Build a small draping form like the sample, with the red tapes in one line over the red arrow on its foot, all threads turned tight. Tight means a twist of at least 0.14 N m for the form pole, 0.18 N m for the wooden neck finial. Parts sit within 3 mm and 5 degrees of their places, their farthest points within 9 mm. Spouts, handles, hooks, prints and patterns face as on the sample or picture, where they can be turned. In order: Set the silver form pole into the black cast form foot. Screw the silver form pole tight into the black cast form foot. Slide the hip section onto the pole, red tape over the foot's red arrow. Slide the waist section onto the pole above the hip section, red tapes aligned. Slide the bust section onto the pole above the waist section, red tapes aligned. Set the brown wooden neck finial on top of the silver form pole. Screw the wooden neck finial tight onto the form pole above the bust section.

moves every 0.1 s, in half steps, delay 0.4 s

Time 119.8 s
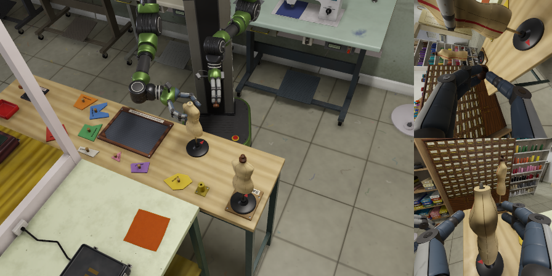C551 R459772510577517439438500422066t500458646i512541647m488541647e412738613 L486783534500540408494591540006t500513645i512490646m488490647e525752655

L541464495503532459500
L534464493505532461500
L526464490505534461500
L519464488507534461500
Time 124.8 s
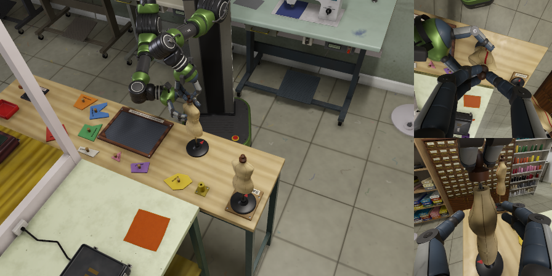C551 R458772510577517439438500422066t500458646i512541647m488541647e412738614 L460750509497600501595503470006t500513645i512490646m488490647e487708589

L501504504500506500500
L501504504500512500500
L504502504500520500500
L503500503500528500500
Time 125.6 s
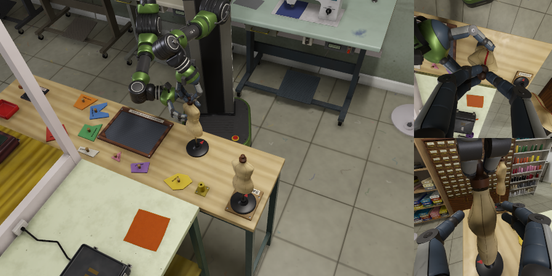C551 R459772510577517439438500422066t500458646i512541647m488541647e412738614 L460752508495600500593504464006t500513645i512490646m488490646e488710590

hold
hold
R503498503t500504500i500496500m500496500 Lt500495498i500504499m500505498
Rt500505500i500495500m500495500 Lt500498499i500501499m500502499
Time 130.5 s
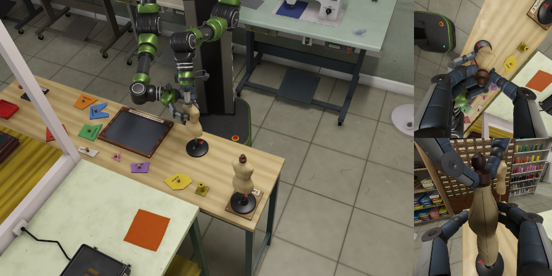C551 R459773509577517439438500422043t500469645i512529647m488529646e412738612 L460756508501600501514501401021t500519645i512482646m488481646e495723598

L503496500499366496500i500504500
L504496502499444496500t500502500m500504500
L504496502499532499500t500489496i500508497m500508497
L503498503500602500500t500479490i500516493m500515493
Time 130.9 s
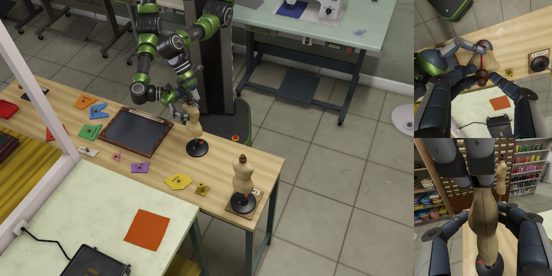C551 R459773509577517439438500422043t500469645i512529647m488529646e412737612 L460756508499600501581502442021t500519644i512481646m488480646e488711591

L504496504500634500500t500477489i500518492m500516493
Rt500534487 L506496503499644499500t500484493i500515494m500511496
L506494503497648500500
L506494503497650500500t500483493i500516494m500512496
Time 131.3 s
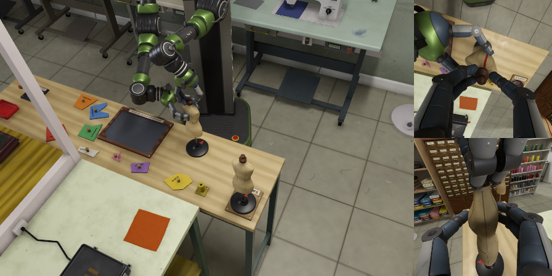C551 R459773509577517439438500422043t500469645i512529647m488529646e412738612 L460756508500600501593501464016t500517645i512484647m488484646e487710590

L506494503496642501500t500486494i500513495m500510496
L504494502496604501500t500495498i500504499m500503499
Lt500501500i500499500m500499500
Lt500502500i500497500m500497500
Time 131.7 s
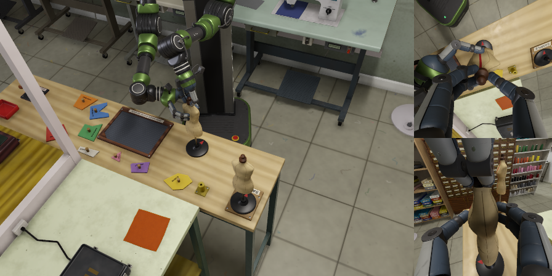C551 R459773509577517439438500422043t500469645i512529647m488529646e412738613 L460756508500600502540502408014t500516644i512484646m488485645e494722598

Lt500502500i500496500m500496500
Li500496500
Lt500501499
Lm500499500
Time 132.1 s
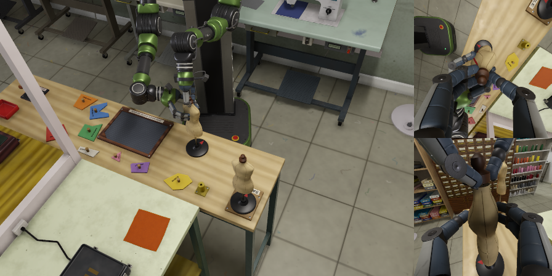C551 R459773509577517439438500422043t500469645i512529647m488529646e412738612 L460756508501600500487500401017t500518645i512484646m488484646e498726600

hold
hold
Lt500501501i500498500
L499500501t500502501m500498500
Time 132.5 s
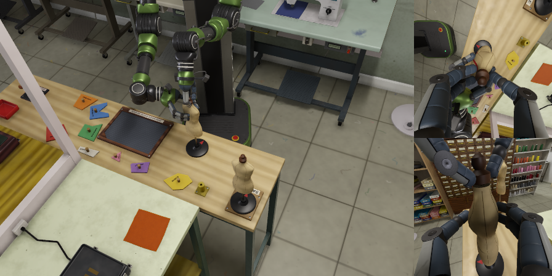C551 R459773509577517439438500422043t500469645i512529647m488529646e412737612 L460755508501600500485500401023t500520644i512480646m488480646e498726600

hold
Lt500502501m500498501
Li500499500
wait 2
L500498503500454500500
R501500504500502500500 L500500503500408500500
R501500504500504500500 L498500504500372500500
L499498501499358499500
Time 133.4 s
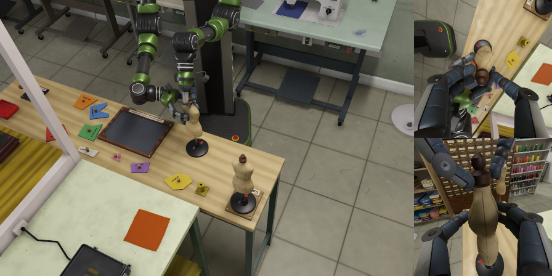C551 R459773509577517439438500422043t500469645i512529647m488529646e412737612 L460756508500600500485500401029t500523645i512478646m488478647e498726600

R501500504500504500500 L500496500499354499500
R501500504500504500500 L500496500497352497500t500496500i500504500m500504500
R501500504500504500500 L501496499497352497500m500505500
R501500504500504500500 L503496500497366497500t500495500i500504500m500505500
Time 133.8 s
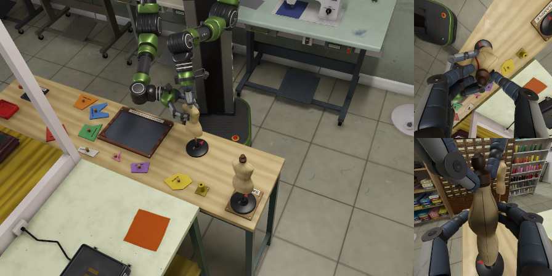C551 R459773509576517438437500423043t500469645i512529647m488529646e412738613 L460756508500600502533502405029t500523645i512477646m488478647e493721597

L504494502499444499500t500498500i500504500m500505500
L504496504499532499500t500497499i500501500m500502499
R501500504 L503498506500602500500t500488495i500508497m500508497
L504498504500634500500t500479491i500514494m500514494
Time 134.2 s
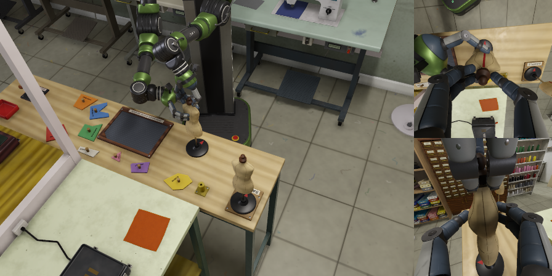C551 R459773509575517436435500424043t500469645i512529647m488529646e413739615 L459756508499600501591501459023t500521645i512480646m488481647e486706588

L504498504499644499500t500477489i500517493m500516493
L504496502497648500500t500477489i500519493m500517493
L504496502497650500500
L504496502497642500500t500483493i500514495m500512496
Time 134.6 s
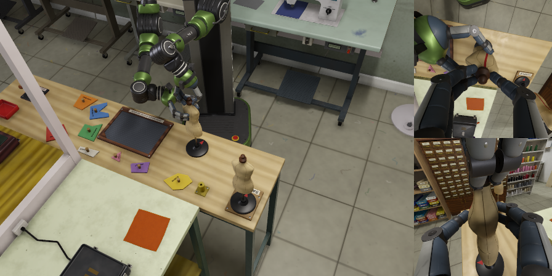C551 R459773509574517435434500425043t500469645i512529647m488529646e413739615 L459756508499600501585501448016t500518644i512483646m488485645e488713592

L506494500496604501500t500494498i500505499m500504499
L506494500496550501500t500501500i500499500m500499500
L506496500497478503500t500502500i500497500m500498500
L504498502499418501500t500503500i500496500m500497500
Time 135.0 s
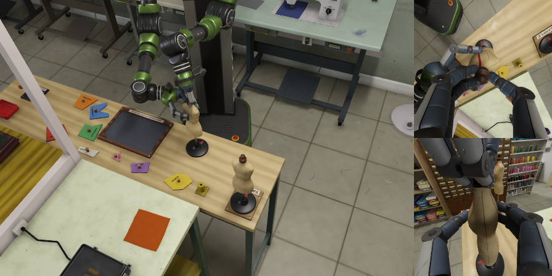C551 R459773509574517435434500424043t500469645i512529647m488529646e413739615 L459756508501600502520502402014t500516644i512484646m488487645e495724599

L503498503500378500500m500498499
L500498503499360499500t500501499i500499500
L500496500499352499500
L500496500497352497500t500498501i500503500m500502501
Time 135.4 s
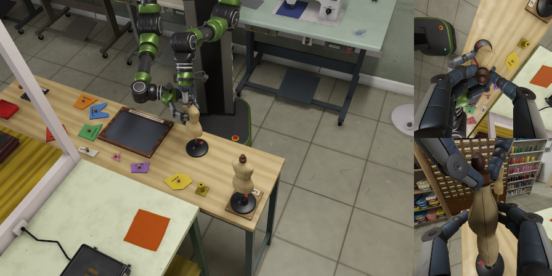C551 R459773509574517435434500425043t500469645i512529647m488529646e413739615 L459756508500600501498501400020t500519645i512482646m488484646e496725599

L501496499497352497500t500501502i500504501
L503496500497366497500t500503501
L504496502499442499500t500501500i500499500m500499500
L506496503499532499500t500486495i500509496m500509497
